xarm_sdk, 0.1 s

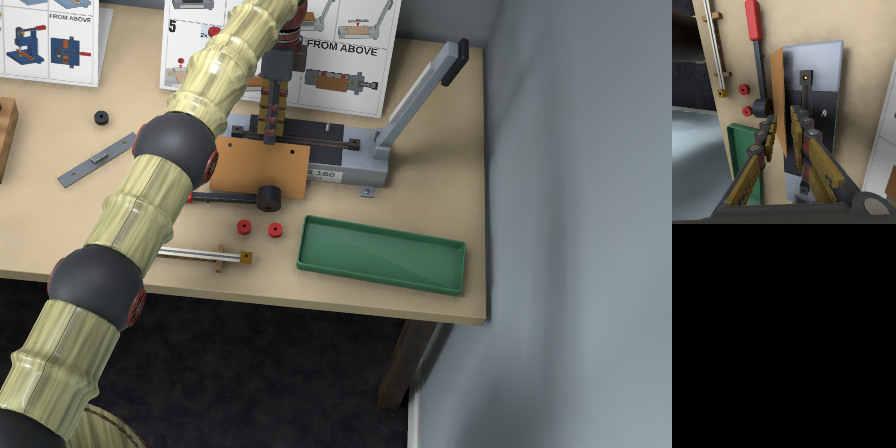R 610 -498 113, -36 14 -92, 86 -33 -38, 20. Camera -391 -116 1665, 44 -24 -86, -30 -95 11
arm.set_servo_cartesian([610.0, -498.5, 112.9, -157.4, -0.1, 69.1])
arm.set_gripper_position(130)

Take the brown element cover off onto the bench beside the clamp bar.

arm.set_servo_cartesian([605.2, -497.0, 104.4, -157.5, -0.1, 69.1])
